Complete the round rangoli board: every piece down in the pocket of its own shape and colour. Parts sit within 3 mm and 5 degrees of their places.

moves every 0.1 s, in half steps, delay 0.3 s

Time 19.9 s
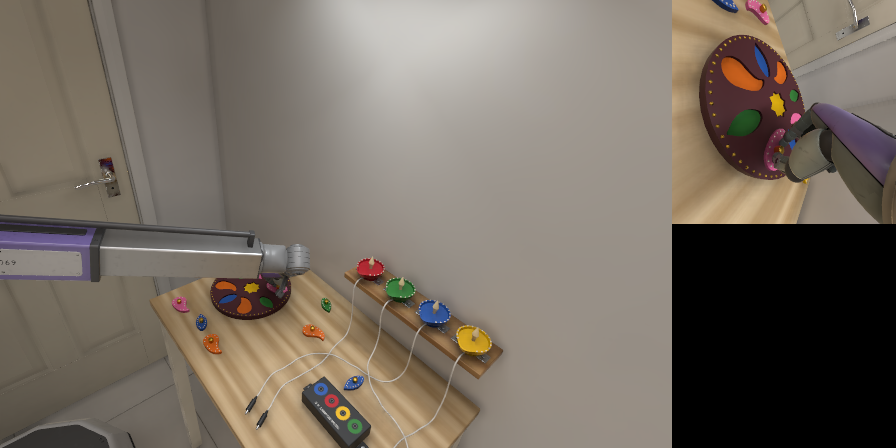C532 R472698475520592534413501548000t515538621i516565623m507532570r493529565l483531557e465645440

R493464522503510500500m500501508l500500506
R484472555504520498500i500504500m500501508r500501503l499501509
R476484587505530496500m500501506r500501503
R471492603508536496500i500499500r500501503l500501506
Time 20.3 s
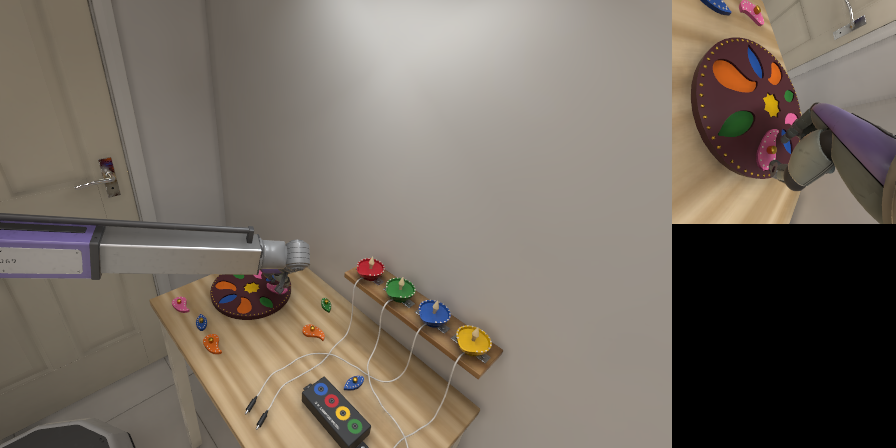C532 R472693478521592534414501551017t515522621i515576623m507533578r492530571l483531563e463640442

R470496605509536494500i500498500r500501503l501501502
R471498606508536493500m499501502r500501503l501501502
R471500606508536493500m499501502l500501502
R477504595506532495500m500501502
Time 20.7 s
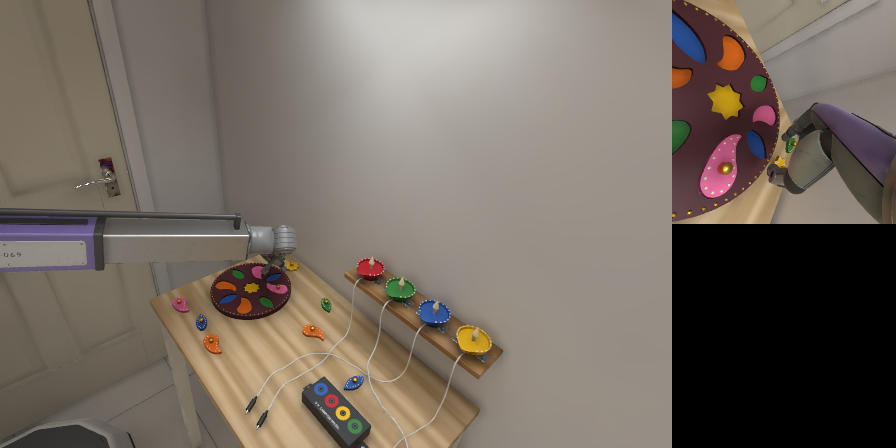C532 R467691497531590531428501570020t515520621i515576623m507534584r492531575l482531569e451640455

R484508575506526495500m500502502
R492510551504518495500
R497510530502510497500
R500506513502506497500
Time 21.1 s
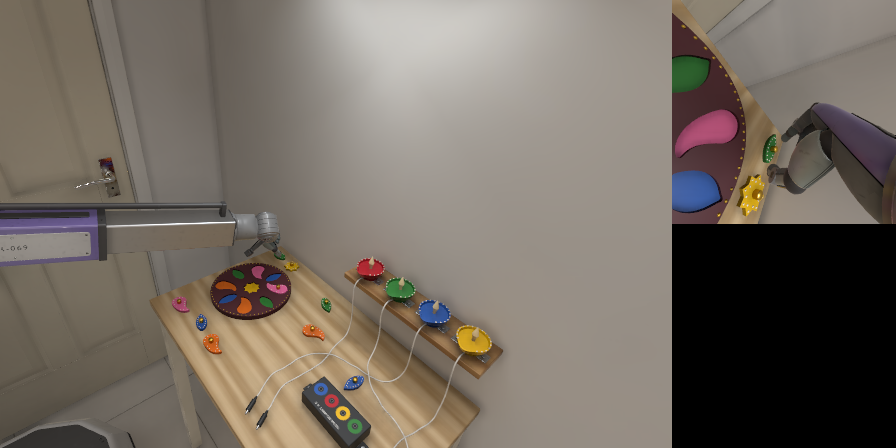C532 R463692517541588526446500584020t515520621i515575623m506535586r492532578l481532570e439641470

hold
R498498499
hold
hold
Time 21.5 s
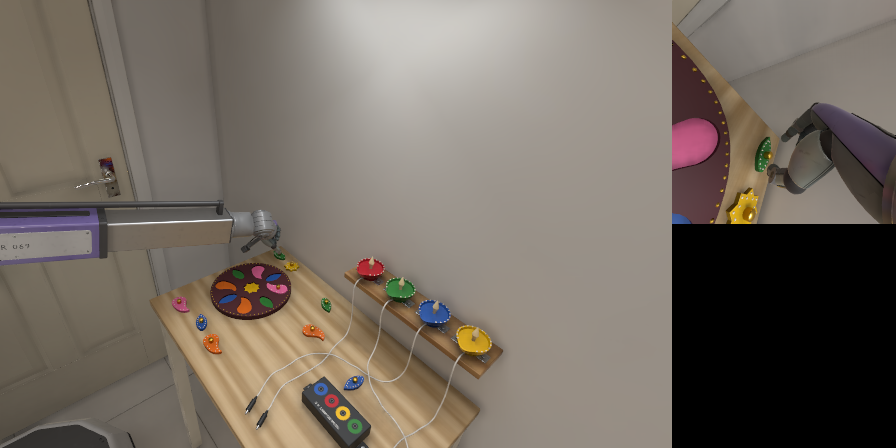C532 R463694521544586524451500587021t515520621i515575623m506536587r492532578l481532570e437643473

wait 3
R504510501t500502500i500498500
R511524506t500506500i500494500
R512526507t500509501i500491500
R511522506t500510500i501490499
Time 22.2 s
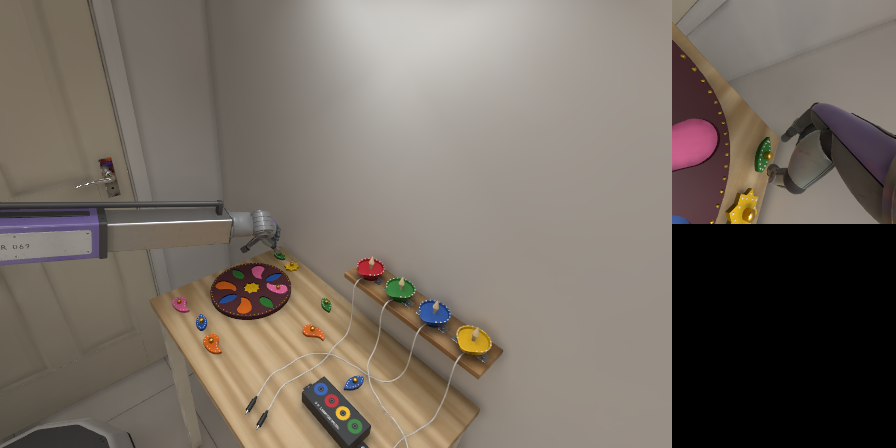C532 R464695522544586525451500587020t515520621i515575623m506536587r492532578l481532570e437644473

R508514503t500510500i501490499
R504508501t500500499i500499500
Rt500503499i500497500m500499498r500499499l501500499
Rt500501500i499503500m500499500r499500500l501500501
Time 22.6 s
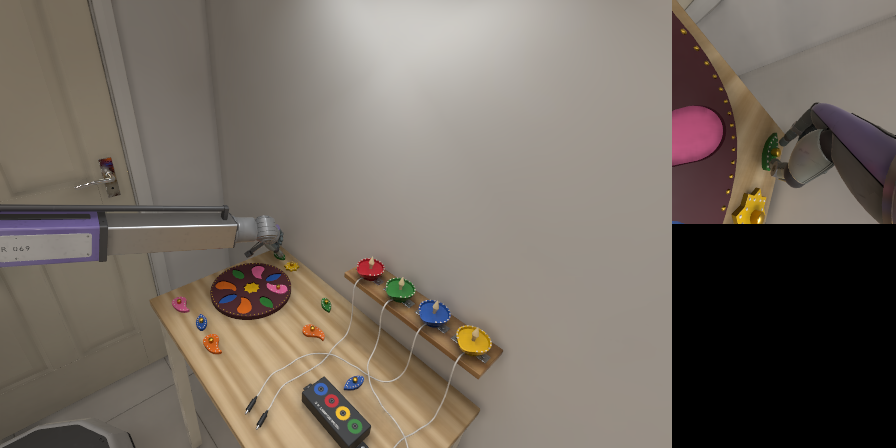C532 R466700523544586525451500587004t515531622i516563622m506537587r492532578l481532570e440649475

Ri500499500m500500501
Rt500503501i501496500m500500501l500500501
Rt500504500i501495499
Rt500503499m500500499
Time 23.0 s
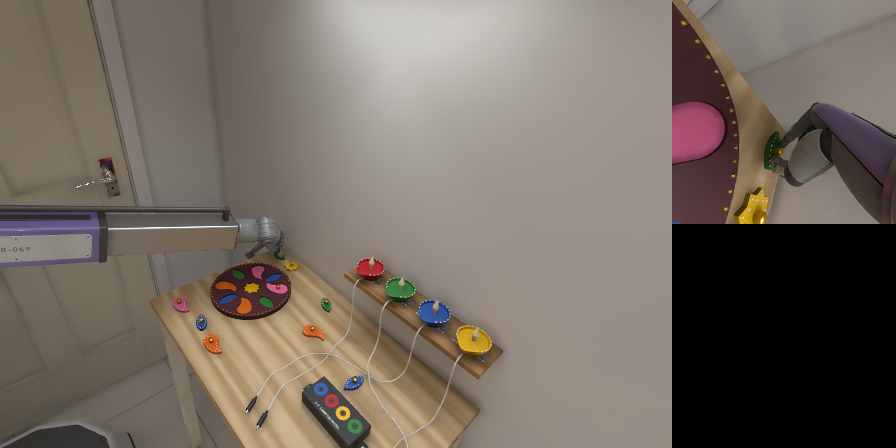C532 R466701523544586525451500587002t515533621i516563622m506536587r491532578l482532571e440649475

Rt501507497i501493498m500499497r500499496l501500497
Rm500498496l502499496
R500494497m500498496r501499496
R498474496m500498496r500499496l502500496
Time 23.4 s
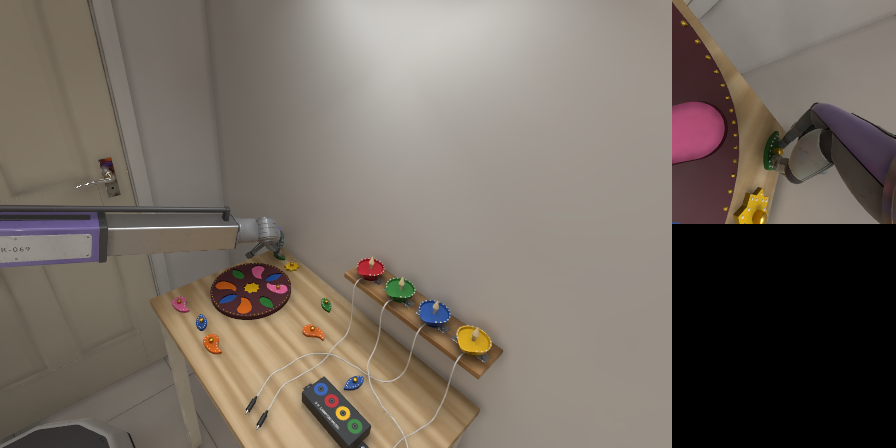C532 R466701523544586525451500587000t515535621i516560622m506536586r491532577l481532570e440649475

R491454488502502501500m500498496r500499496l502500496
R466448465502504501500m501499496r500499496l502500496
R442456440500506500500m501499496r500499496l501500496
R429474425500506500500m500499496r500499496l501500496
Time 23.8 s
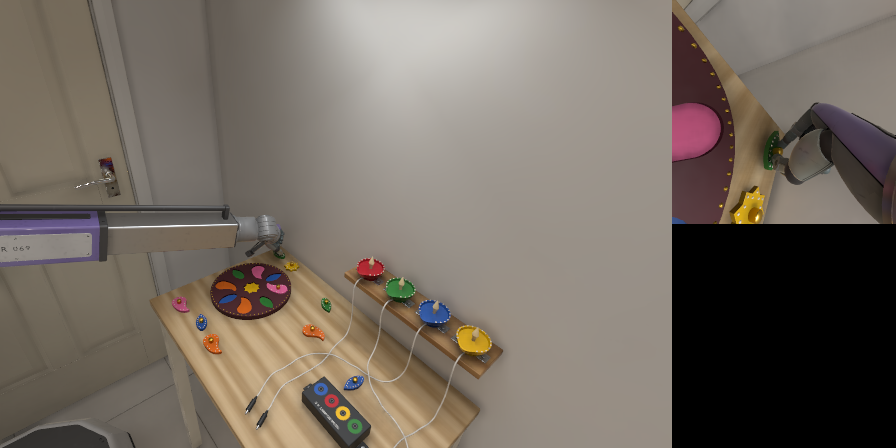C532 R466696522544586525451500587000t515536621i516559622m506533581r492530573l483531564e439645474

R425488417500508500500t501507497i501492498m500499496r500499496
R425498417500508500500t501509497i501491498m500499496r500499496l500500497
R425502420499506502500t501510496i501489497m500500496r500500496
R432510427499506502500t502512496i502488497r500500496
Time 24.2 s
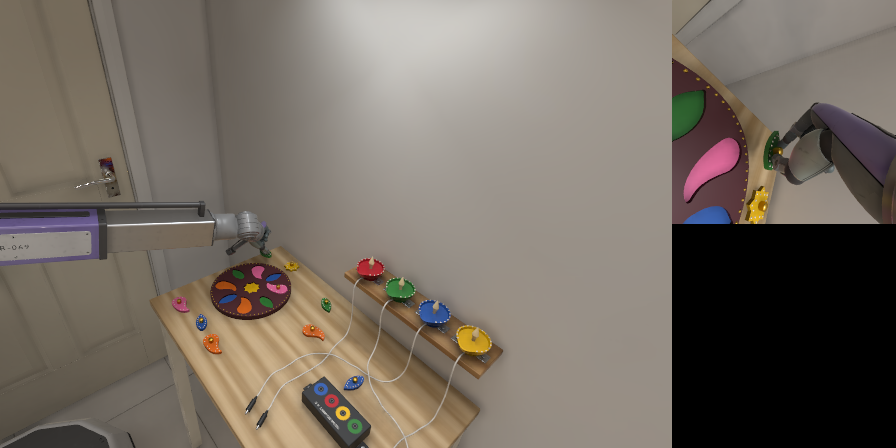C532 R452690508545586523455500589000t515536621i516559622m507532576r492529568l483531559e424640460

R446516442i502487496m500501498
R469522465t502515495i503486495m500501498r500500497
R486524485499502502500i502486496
R498514496
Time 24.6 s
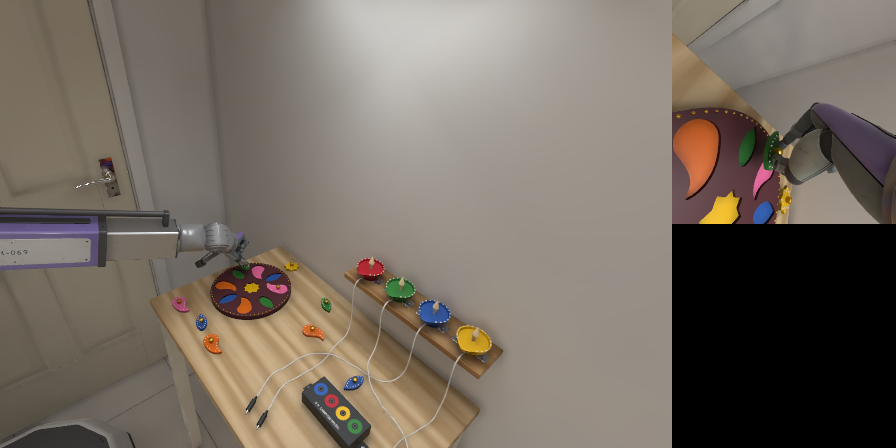C532 R438692493546586521459500591000t515536621i516558622m507532572r492529565l483531557e408641447

R500504500500500500500
hold
hold
hold
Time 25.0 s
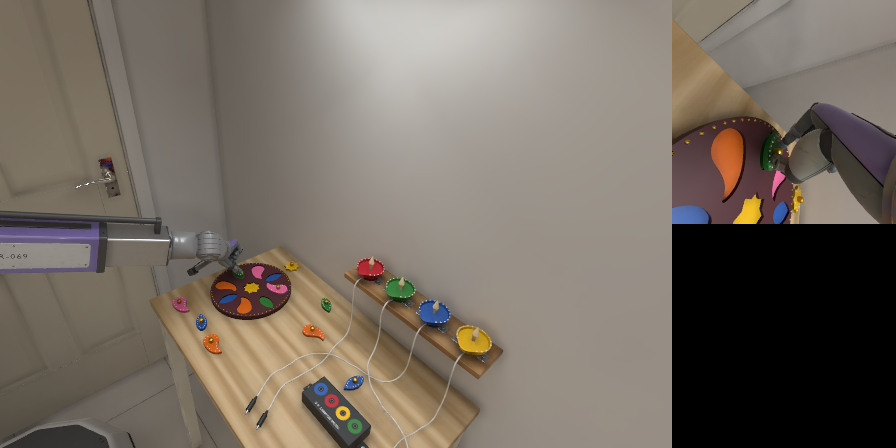C532 R436696491546587520460500592000t515536622i516558621m507533570r492529564l483531557e407643445

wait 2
R498502499498504499500
R496504499498508499500
R497504498
R500502497
R503502500
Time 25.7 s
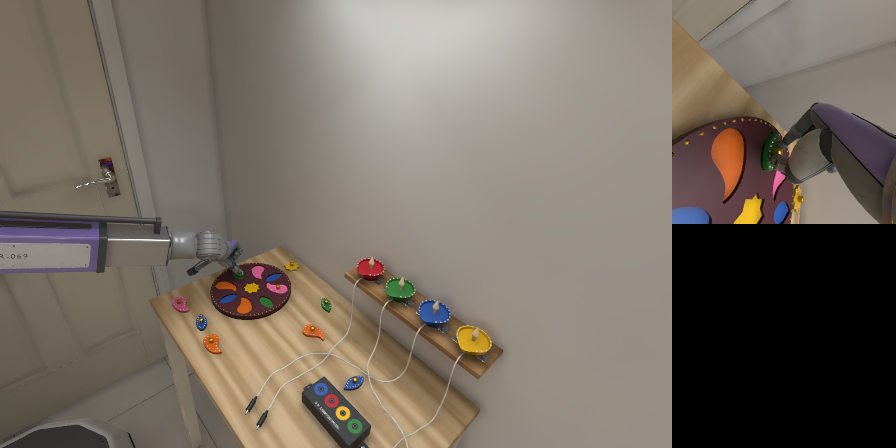C532 R436696492547586518462501593000t515536622i516558621m507533570r492529564l483531557e405644446

R503504500
R500504500
R498504499
hold
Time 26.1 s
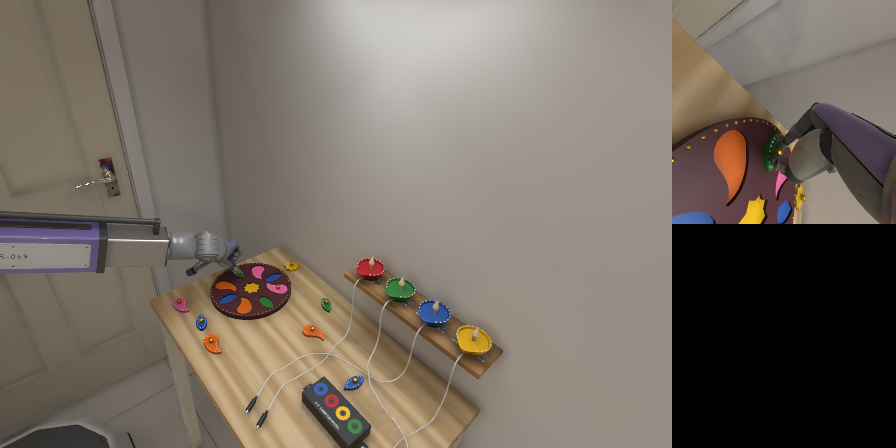C532 R436697492547586518463501593000t515536622i516558621m507533570r492529564l483531557e405645446

hold
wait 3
R501500498t501508497i501493498r500500499
Rt501500500i500501500r500500499
R500502497t500499500r499500500
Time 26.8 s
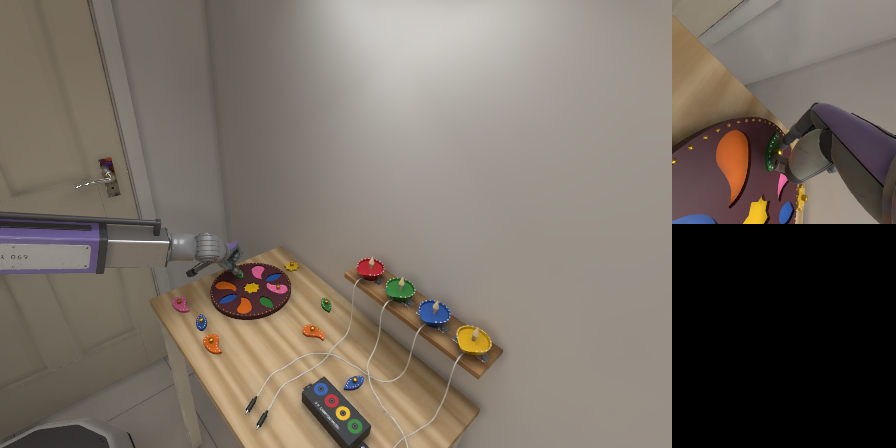C532 R436698492547586518463501593000t515536622i516558621m507533570r492529564l483531557e405645446

Rr499500500
R498500499t500499500i500499500r500500499
R500498500t501498500i500501500r500500499
R500490500t501494500i499504501m500500501r500500501l500500501
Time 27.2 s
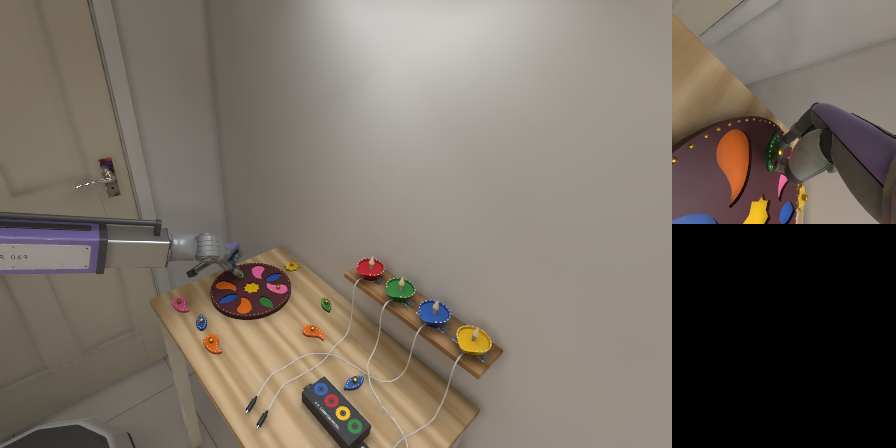C532 R436698492547586518463501593000t514535622i516560622m507533570r492529564l483531557e405646446

R500482497t501490500i498510501m500502505r500501505l500500502
R493472490500496500500t501489500i499511501m500501510r500501506l500500509
R483464480500490503500t500490500i499511500m500500509l500500506
R464470458499476504500t500494500i500506500m499502509r499501504l500501506
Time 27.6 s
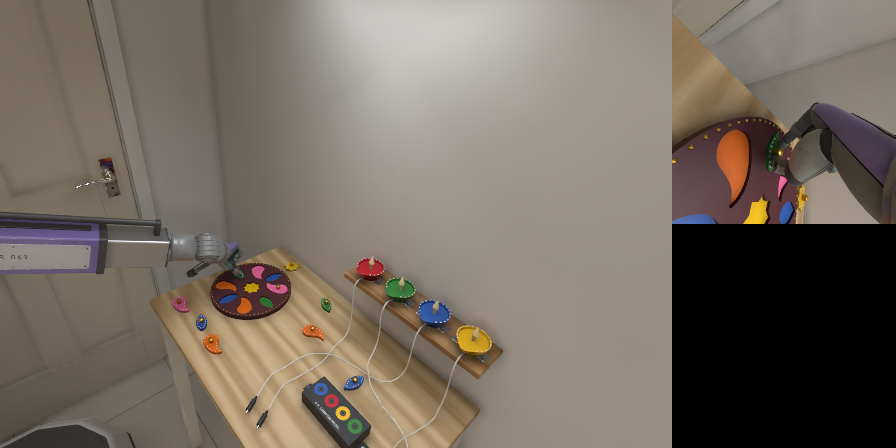C532 R436697492547586518463501593002t515531622i516563622m507533571r492528565l482531557e405644446

R447484441498466506500t500498500m499502507r499501503
R438494429495462506500m500501503r500501503
R435498427495460506500m500501503r500501503l500501502
R435498427495460506500r500501503l500501502
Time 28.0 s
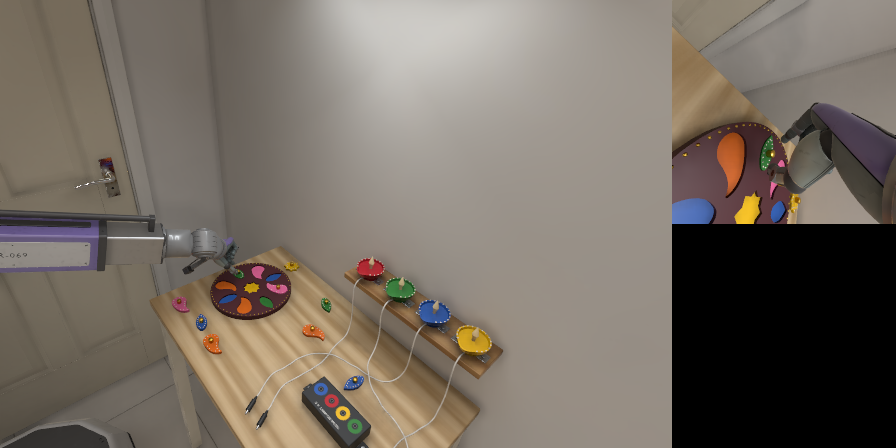C532 R431692486543587523452500588020t515520622i515574623m506535583r492530572l482531564e404639439

R436498428494460508500l500501502
R436500428492460507500r500500502l500500504
R436502428492460507500
R442504437494464505500l500500502
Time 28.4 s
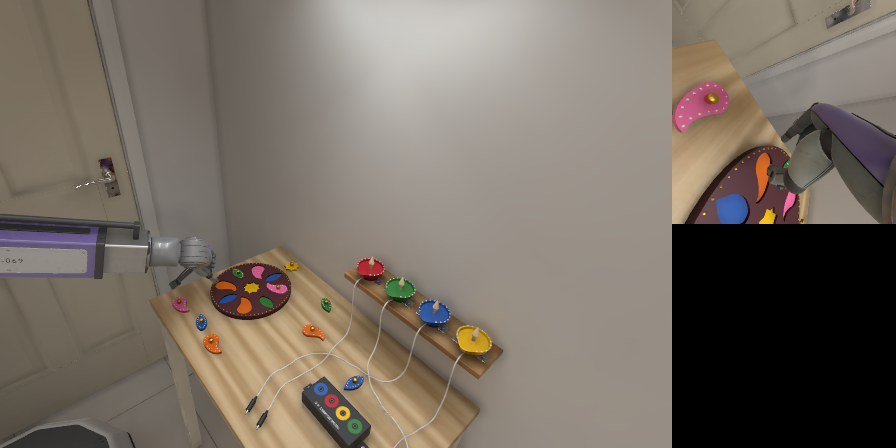C532 R417691471532589531430500571020t515520622i515575623m506536587r492531576l482532567e400638428

R451506449494470505500l500500501
R465510464495478504500
R478512479496486502500
R490510490
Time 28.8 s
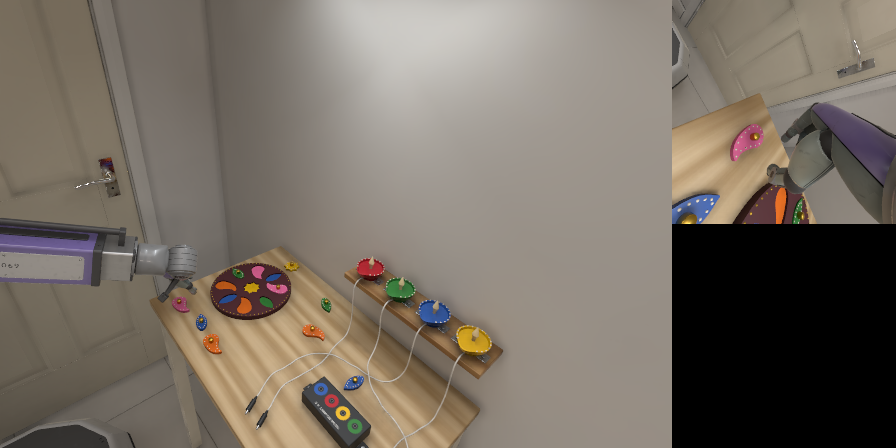C532 R404692458520592534413500550020t515520622i515575623m506536587r492531578l482532570e396637421

R497502498499498502500
hold
hold
hold
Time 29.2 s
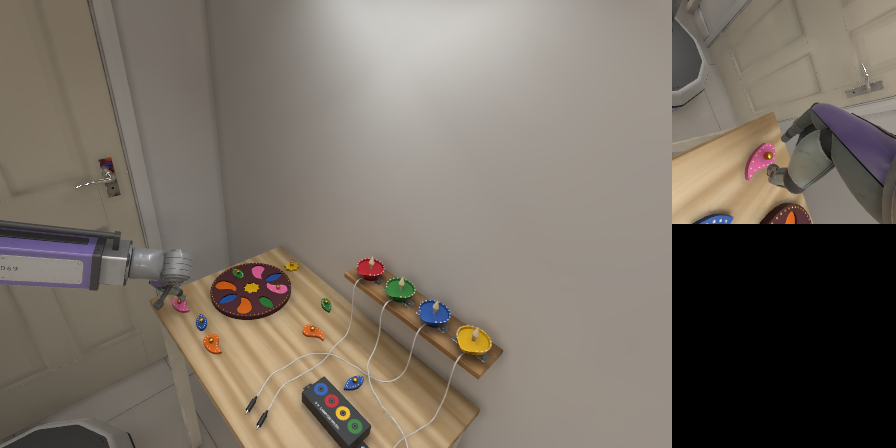C532 R400694454516593534409500542020t515520622i515575623m506536587r492531578l482532570e396639420

hold
hold
R502514504t500503500i500496500
R504526508t500506500i500493500
R506528509t500509500i501490499
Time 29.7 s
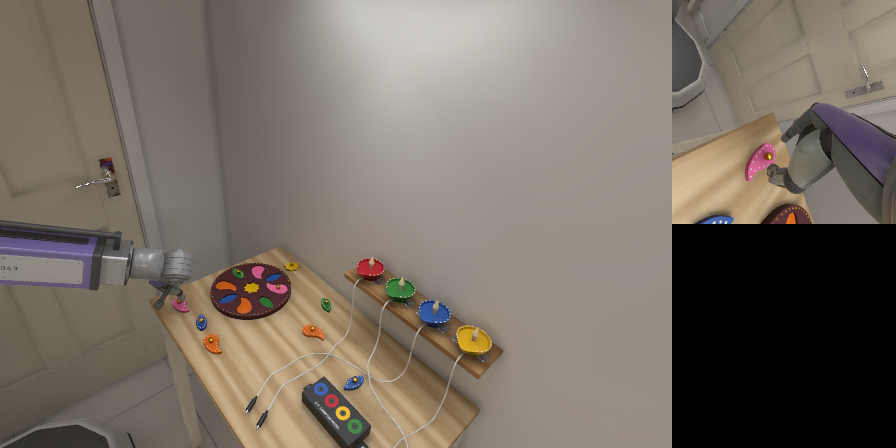C532 R400694454516593534409500542020t515520622i515575623m506536587r492531578l482532570e396638420

R504524508t500511500i501489499
R504518505t500510501i501490499
R502510504t500499500i500502500
Rt500506498i500495499m500499498r500500498l501500499
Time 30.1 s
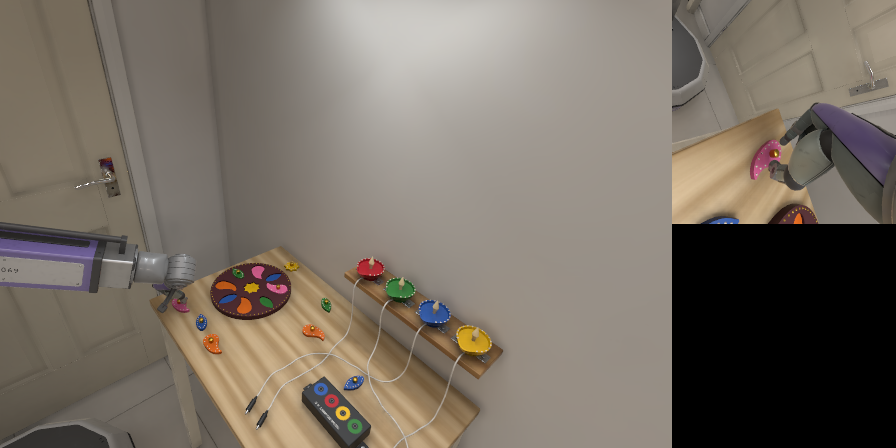C532 R401699456516593534409500542006t515529622i516564622m506536587r492531578l482532570e397643422

Rt500501500i500498500m500501500r499500500l500501501
Rt500503500m500501500
Rt500501500i500498500m500500501
Rt501506498i501492498m500499498r500499497l501500499
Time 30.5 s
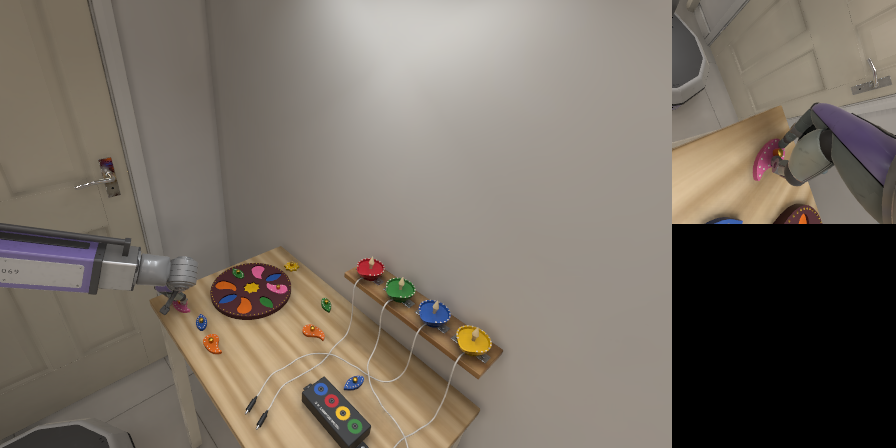C532 R401701456516593534409500542000t515534621i516560622m506536586r491531577l482532570e398644423

Rt501512495i502486496m500498496r501499496l502499496
Rt502513495i503486496m500498496r501499496
Rt501508497i501491498m500498496r500499496l502500496
R500496500t501505498i501496499m500498496r500499496l502500496
R502478501500502500500i500497499m500499496r500499496l501499496
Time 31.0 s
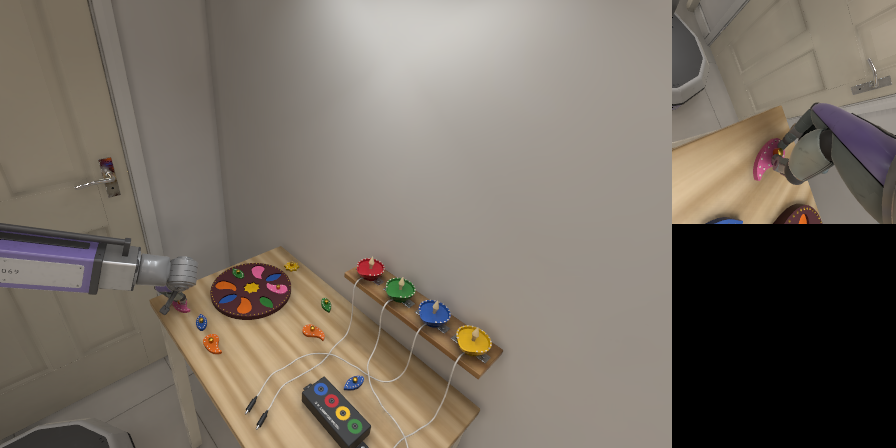C532 R401701456516593534409500542000t515535621i516558621m506535584r491531576l482532568e398644423

R508458506500506500500m500499496r500499496l501499496
R533450527500512500500m501499496r500499496
R559458548500518500500
R575474563500522500500t501506498i500495499m500500497r500500497
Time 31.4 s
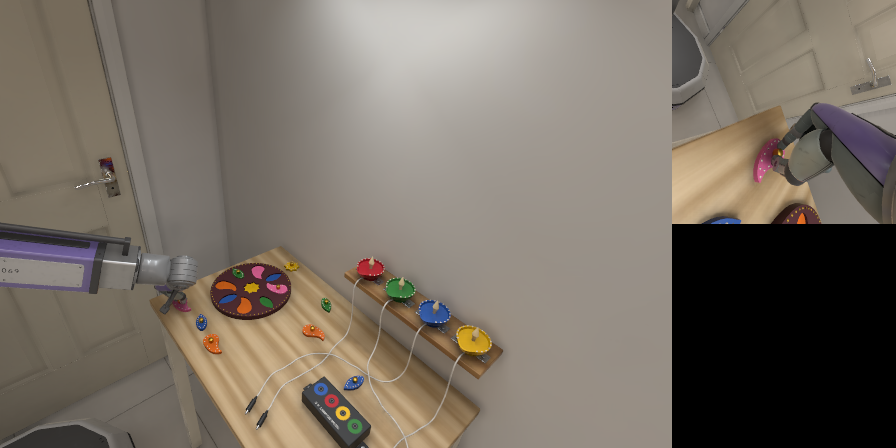C532 R401698457516593534410500543000t515534621i517558621m506533579r492529572l483531563e398641423

R580488570501524498500t501508497i500494498m500500497r500500497l500500499
R584496572503524500500t501510497i501492498m500500497r500500496l500500498
R585498570503524500500t502511496i502490497m500500497r500500496
R585500570501524498500t502512496i502489497m500500497l501500499
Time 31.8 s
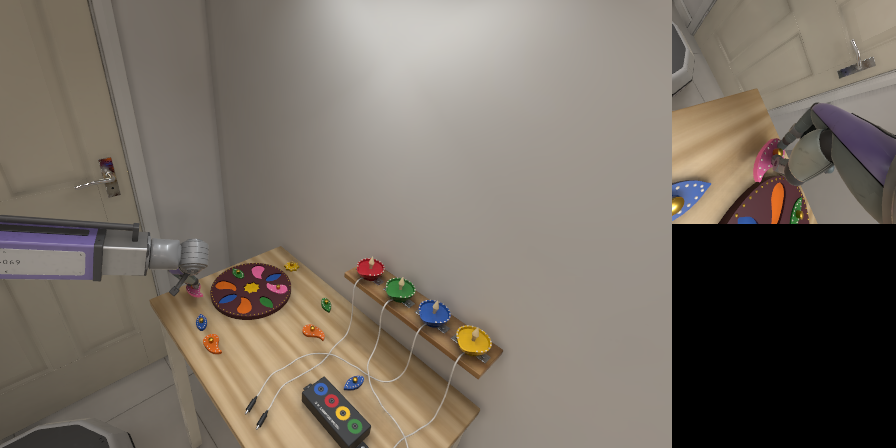C532 R414690467520593531416500555000t515534621i516558621m507533575r492529569l484531560e408636432

R582500571501524498500t502512495i502487496r500500497
R580500570501522498500m500500498l500501499
R579502568501522498500t502515495i502485495r500500497
R572510561501520498500
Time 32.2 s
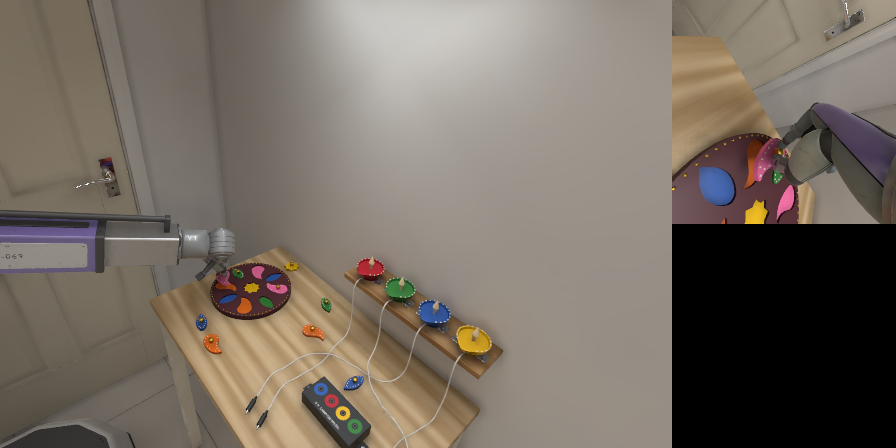C532 R432690482525593527427500568000t515535621i517558622m507533571r492529566l483530558e422637443

R559516548501518498500
R533522527501512498500
R512524511
R500514500t502513495i502488496
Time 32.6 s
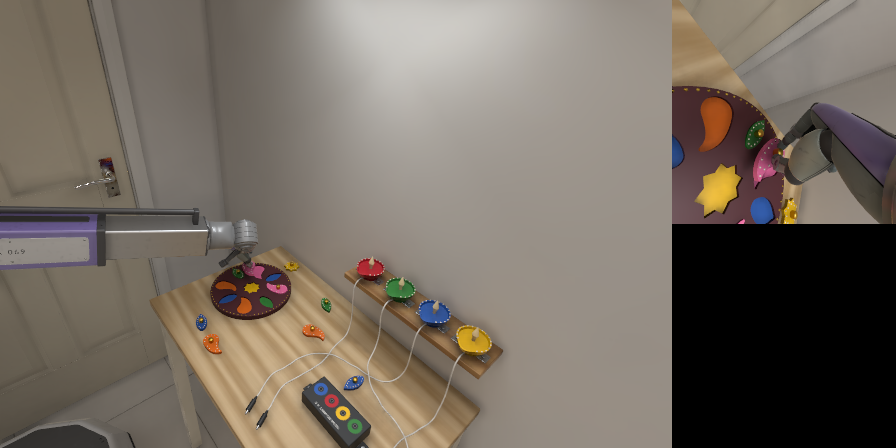C532 R448692495529593523438500578000t515535621i516557621m507533570r492528564l483531556e433639454

Rt501508497i501493498
R500500497t501507498i501494499m500500501r499501500l501500502
Rm500500502l501500503
Rm500500503r500501501
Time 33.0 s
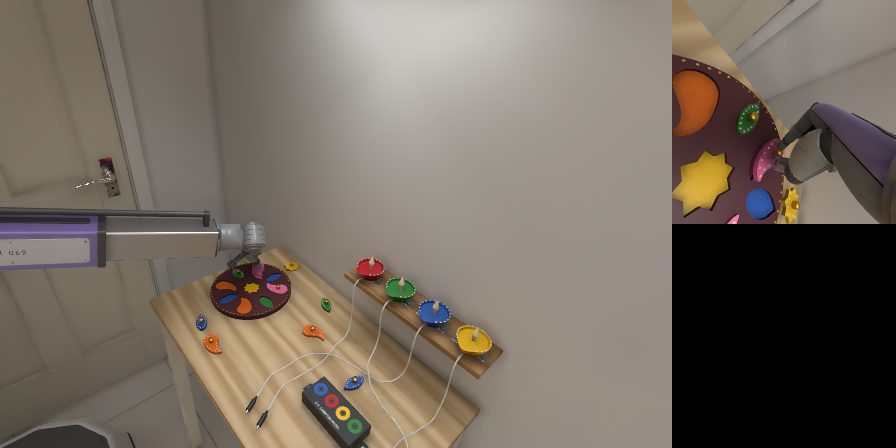C532 R451696498530593522441500581000t515535621i516558621m507533570r492528564l483531556e433642455

Rl501500503
hold
hold
R497500498501504498500
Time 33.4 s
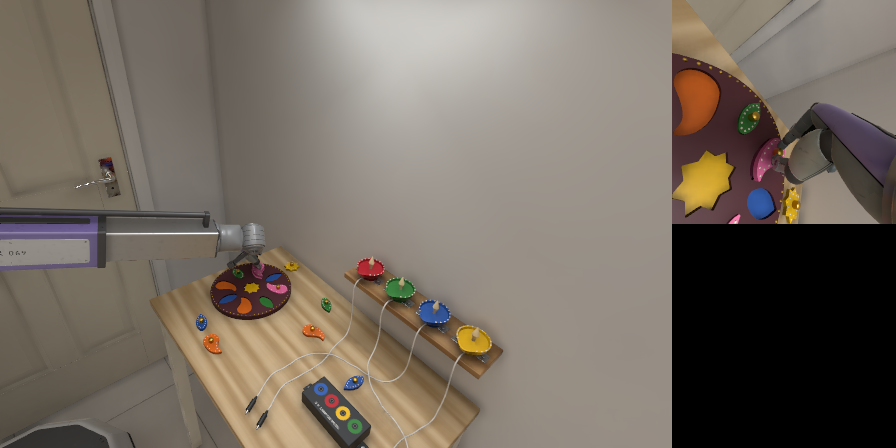C532 R451696498530593522441500581000t515535622i517558621m507533572r492529566l483531558e434642455

R497502498500506497500
R497502498
R498502499
R500502500
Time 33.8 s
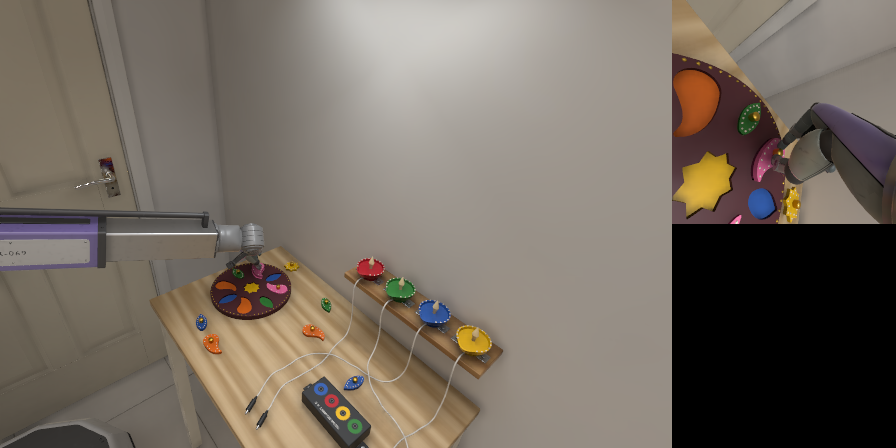C532 R451696498531592521443500582000t515535622i517558621m507533573r492530566l483531559e432643455

R502502501
R501504498
R500504497
hold
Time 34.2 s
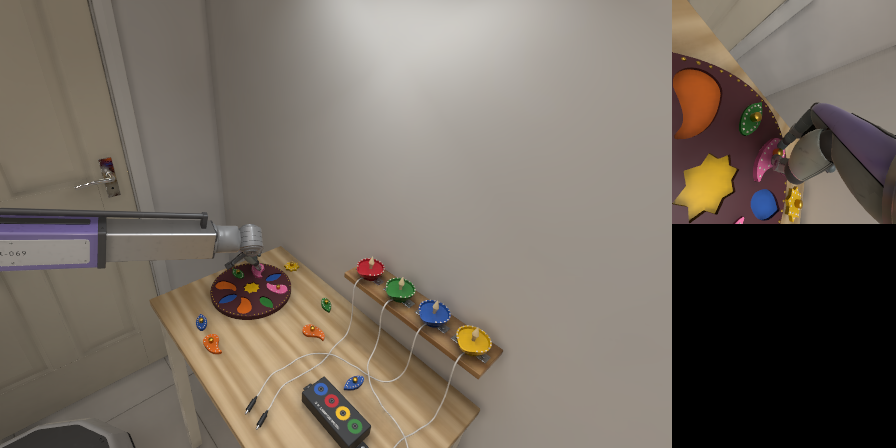C532 R451697498532592521443501582000t515535622i517558621m507533573r492530566l483531559e432643455

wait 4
R498500499t501504499i500497500r500500499l500500501
Rt499500500i500499500r500500501l501500500
R500502500t500499500i500501500r499500500l501500500
Rr500500499l501500500
Rt501499500i500501500r500500499l499500500
R501498498t501498500i500501500l500500501
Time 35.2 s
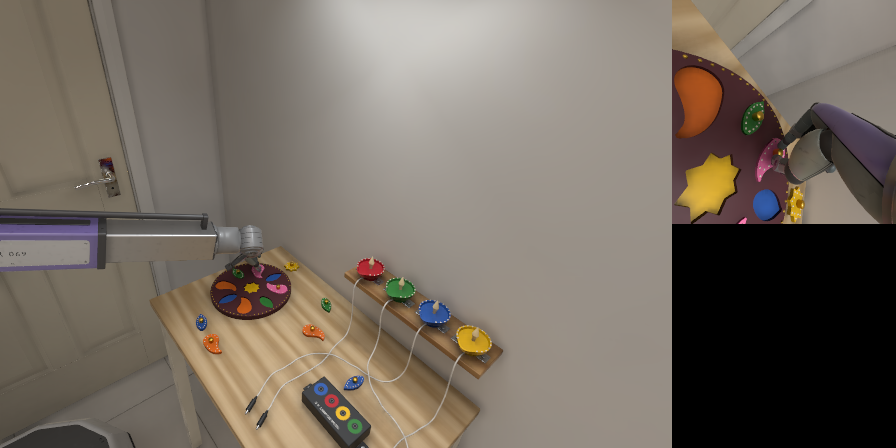C532 R451698498532592521443501582000t515533622i516559622m507533573r492529567l483531559e432644455

R500492497t501494500i499505501m500500501r500500501
R501484498t501490500i499509501m500501507r499500503l500501504
R503472500500502500500t500489500i499511501m500502509r499501505l500500508
R510466503501504498500t499490500i499511500m499503509r499501505l500501505
R535472513504508495500t500495500m499502507r499502505l500501507
R562482524506514492500t500499500i500504500m500501503r500501503l500501506
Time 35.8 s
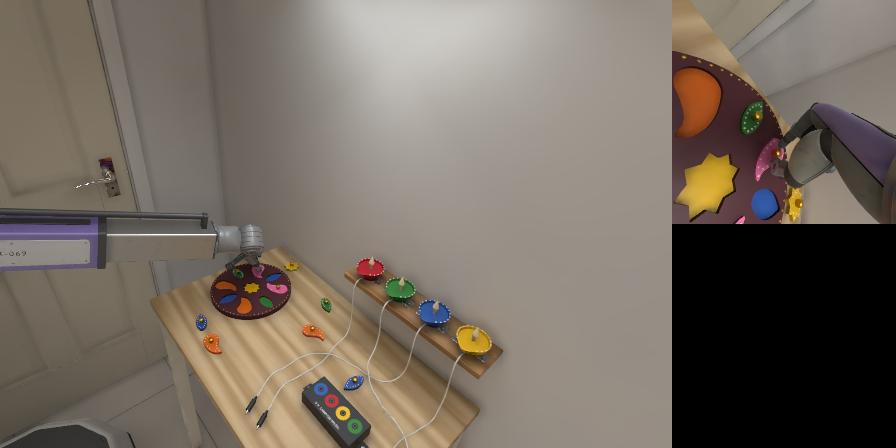C532 R451696498532592521443501582008t516526622i516566623m507533577r492529569l482531561e432642455

R576492529507516490500m500501503r500501503
R576500529508516489500r500500502l500501502
R564506525507514490500l500501502
R550508520504510491500
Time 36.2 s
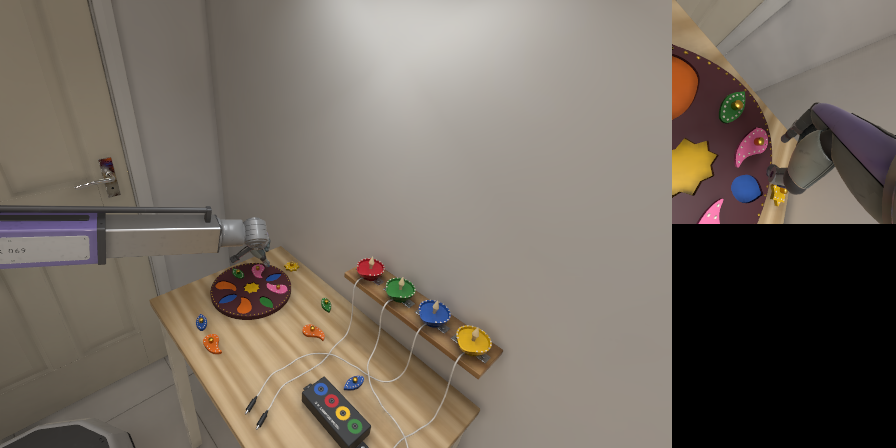C532 R461691502537591521449501586020t515520622i515575623m506536585r491531576l482532568e439639458

R533510512503506492500
R518510506504504495500
hold
R501500498501502498500
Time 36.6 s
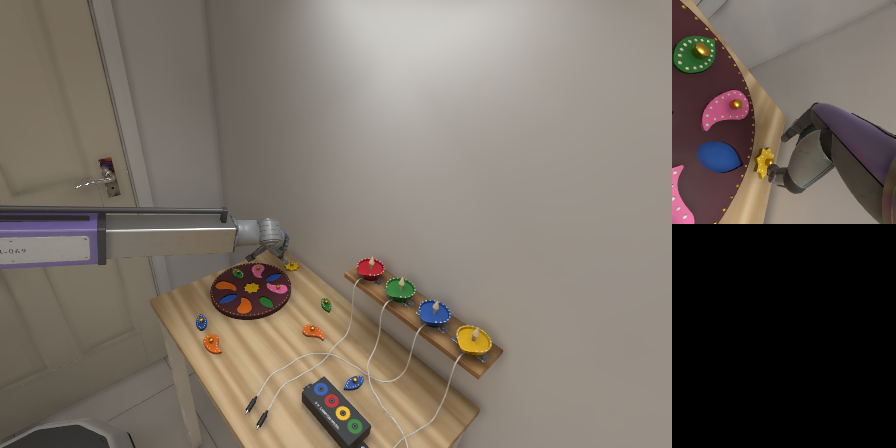C532 R474693507544587521457500590020t515520622i515575623m506536587r491532578l482533570e445642461

hold
hold
hold
hold
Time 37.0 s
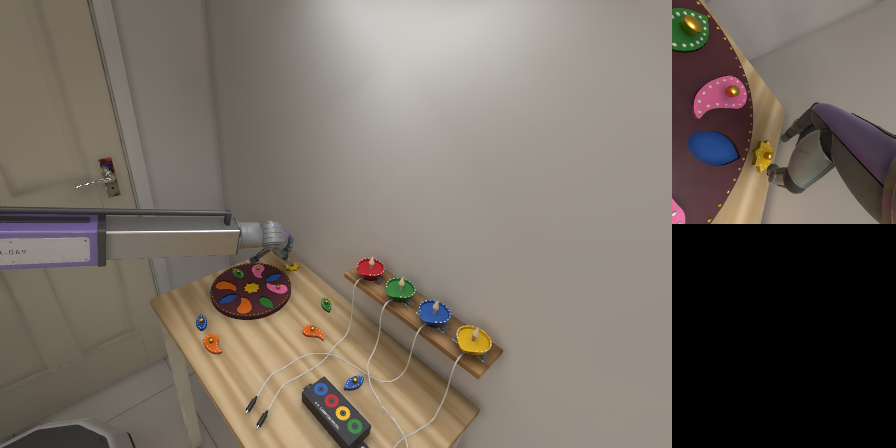C532 R476694507546586521459500591020t515520622i515575623m506536587r491532578l482533570e445644461

R498496499
R497496498
hold
hold
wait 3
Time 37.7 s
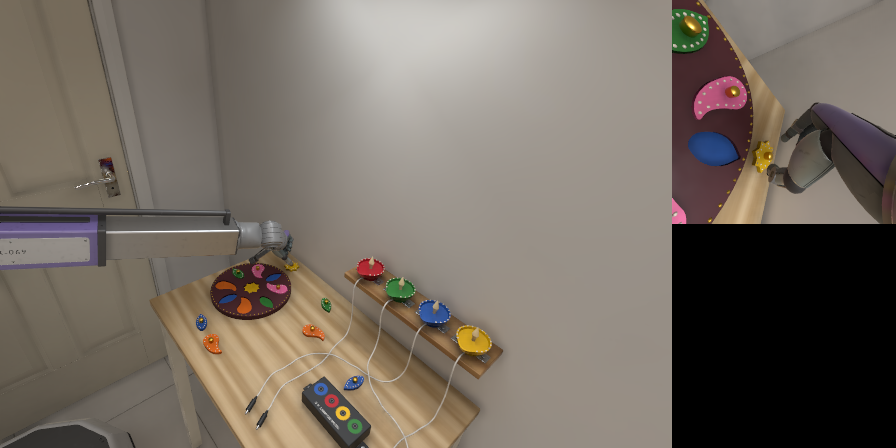C532 R475694507546586521459500591020t515520622i515575623m506536587r491532578l482533570e445643461

hold
R506510502t500503500i500493500
R512522504t500507500i500490499
R514526505t500509500i501488499
R512522504t499511500i501489498
R508514503t500510500i501493499
R504508501t500500499i500502500l501500500
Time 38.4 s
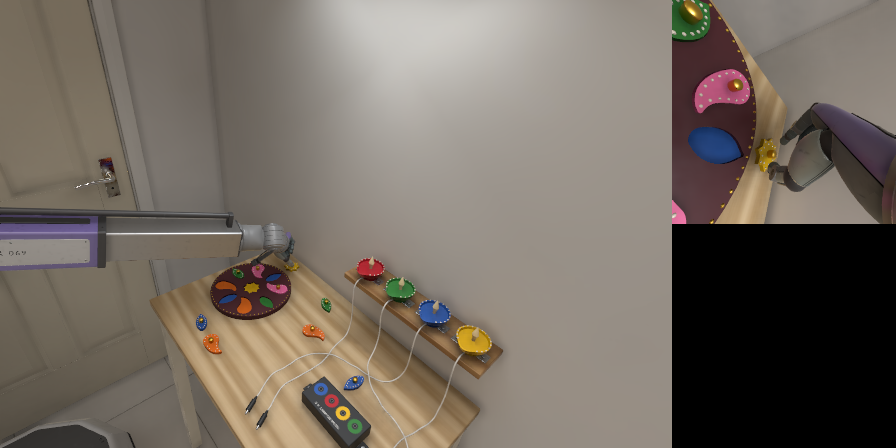C532 R477698508546586521459500591010t515526622i515566623m506536587r491532578l482533570e447647462

Rt501503498i500498500m500499497r500499497l501499498
Rt501509496i501491498m500498496r500499496l501499496
Rt501512496i502487497m500498496r500499496l502499496
Rt501513496i502487496m500498496r500499496l502500496
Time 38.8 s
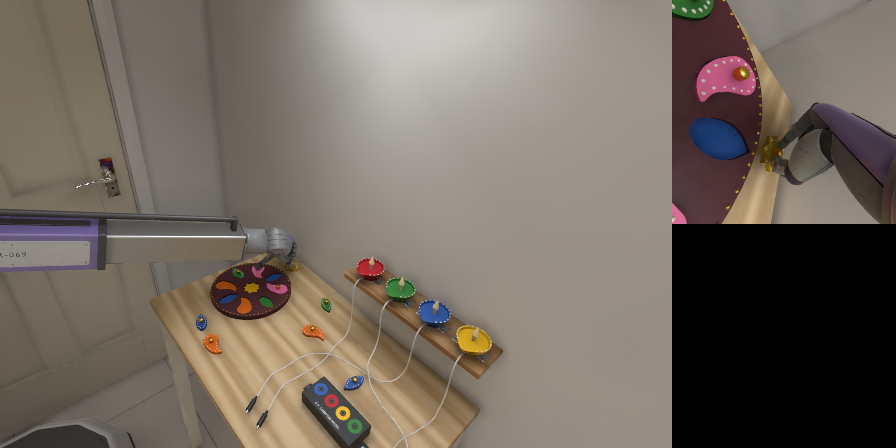C532 R479701509546586521459500591001t515533621i516561622m506536586r491531578l482532570e449649463

Rt501514496i502487496m500498496r500499496l502500496
Rm500499496r500499496l501499496
Rm501499496r500499496l501499496
Rt502514495m501499496r500499496l500499496
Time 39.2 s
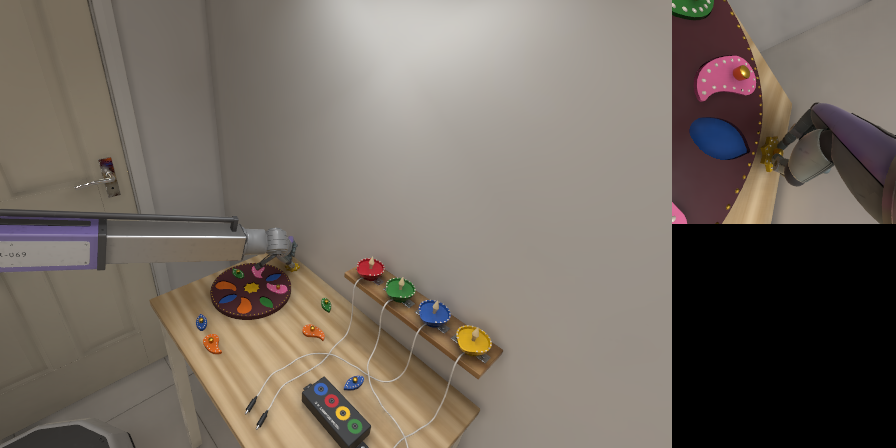C532 R479701509546586521459500591000t515536621i516558621m506533581r492530573l483531564e449649463

R498494499i502488496m500499496r500499496
R498474496t501511497i502491496m500499496r500499496l500500498
R491454488t501512497i502489496m500499496r500500496l500501498
R467448463500502500500m500500496r500500496
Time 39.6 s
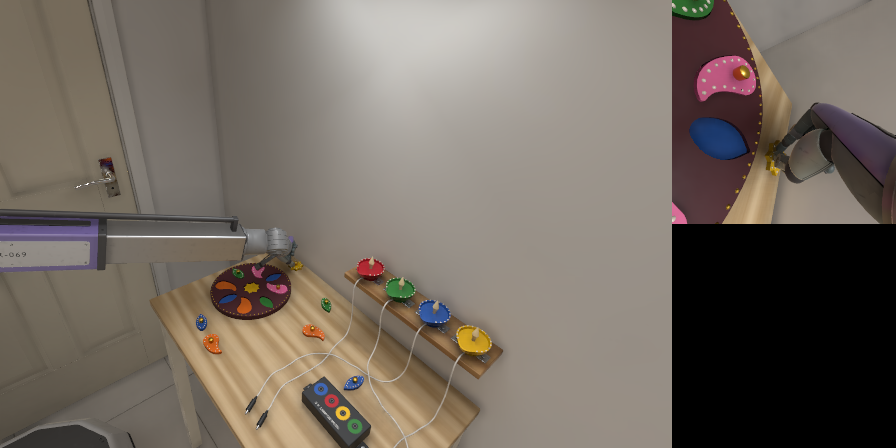C532 R479701509546586521459500591000t516541619i517552620m507532576r492529569l483530559e449649463

R444458438500504500500t500496502i499504501m499504513r499503511l499502513
R428472422500504500500t500499501i500501500
R425488417500504500500t500502501
R442498434i500498499m500502505
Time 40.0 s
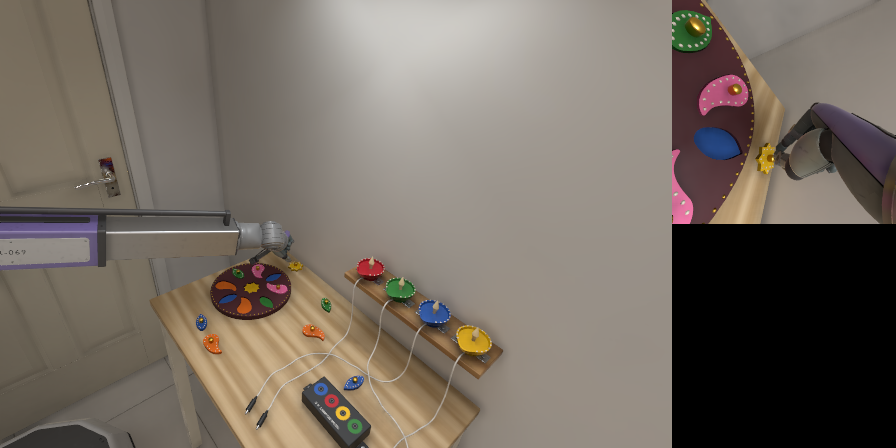C532 R473692502546586520460500592000t515541621i518552620m507533575r492529568l483531560e441641457

R472500467t500502499i500501500
R496500492499500502500t500504498i500499500m501499499r500499497l501500498
Rt499503499i498510502m500500502r501500500l500500501
R500498500t499503500i498508502
